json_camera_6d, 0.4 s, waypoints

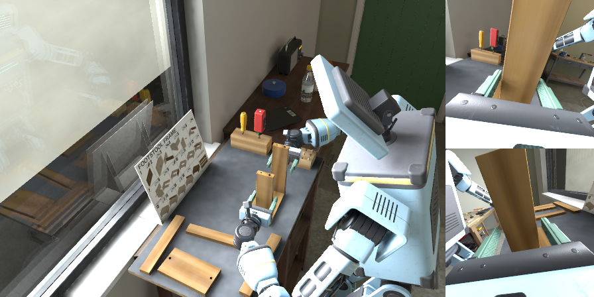R 236 78 1632, -42 58 -70, -91 -24 35, 86. L 161 186 1508, 42 -58 70, 91 24 -35, 74. Base. Camera 2078, -4 -78 -62
{"right": {"position": [0.236, 0.078, 1.632], "rotation": [-0.036, -0.780, -0.625, -0.907, -0.237, 0.347], "gripper": 0.086}, "left": {"position": [0.161, 0.186, 1.508], "rotation": [-0.032, -0.782, -0.622, 0.908, 0.237, -0.345], "gripper": 0.074}, "base": [0.000, 0.000, 0.000]}

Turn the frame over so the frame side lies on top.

{"right": {"position": [0.230, 0.098, 1.630], "rotation": [-0.036, -0.779, -0.626, -0.911, -0.232, 0.342], "gripper": 0.086}, "left": {"position": [0.164, 0.181, 1.514], "rotation": [-0.033, -0.782, -0.622, 0.908, 0.236, -0.346], "gripper": 0.074}, "base": [0.000, 0.000, 0.000]}
